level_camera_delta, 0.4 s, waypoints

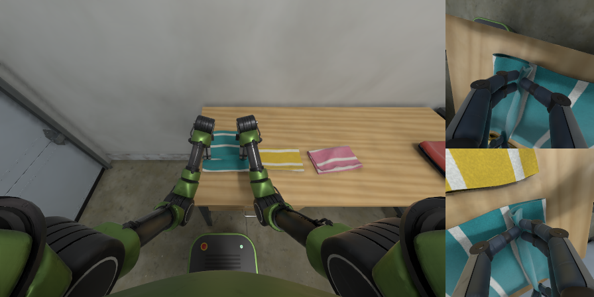R 112 687 438, 0 95 -32, -16 -32 -93, 0, tips 0 -7 142, 12 7 145, -12 8 144. L -87 687 436, 0 95 -32, -17 32 93, 0, tips 0 8 142, 12 -9 145, -12 -9 145. Base. Head 0 54. Camera 1534, 0 81 58, 100 0 0

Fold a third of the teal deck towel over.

R500514508499500500500t500516491i500488494m500487494 L500514509499500500499t500484492i500514494m500515493 B500500500 E499500
